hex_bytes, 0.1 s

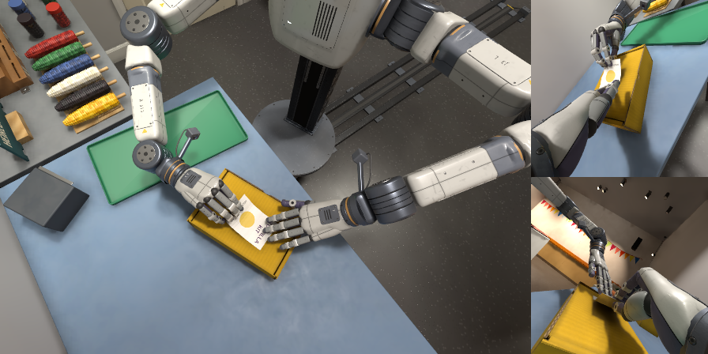R -37 618 162, 68 59 -45, 49 -81 -33, 0, tips 14 40 124, 20 51 126, 4 52 124, -12 51 121, -28 49 109. L 134 658 140, -5 100 0, 99 5 14, 27, tips 56 -104 74, 27 -141 100, 4 -151 105, -18 -145 98, -40 -123 85. Base. Camera 1537, 5 93 36, 100 -5 0

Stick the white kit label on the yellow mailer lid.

800800800800800800FFF8008008008008008008008008008008008008008008007FF80185E800800800B6F800800800800800800800800800800800800800800800800800800
